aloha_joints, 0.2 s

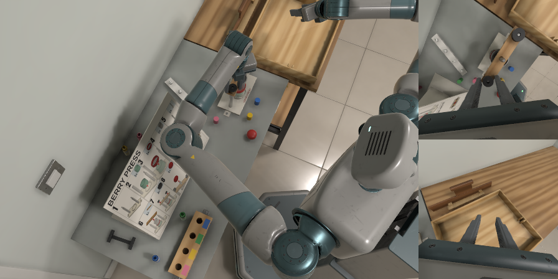R joints 67 85 -78 121 -135 64 70, 583 -559 173, 59 -24 -77, -38 -92 0, 42. L joints 78 -3 -77 84 -104 102 51, 562 -140 164, 0 0 -100, -54 -84 0, 39. Torso joints 749. Base. Camera 176 431 1434, 23 -27 -93, -75 -66 0
[1.366, -0.048, -1.347, 1.460, -1.810, 1.777, 0.887, 0.30, 1.176, 1.481, -1.356, 2.106, -2.348, 1.119, 1.222, 0.33, 0.749, 0.000, 0.000, 0.000]

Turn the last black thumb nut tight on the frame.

[1.335, -0.056, -1.306, 1.459, -1.848, 1.812, 1.478, 0.30, 1.176, 1.482, -1.356, 2.105, -2.347, 1.117, 1.222, 0.33, 0.749, 0.000, 0.000, 0.000]
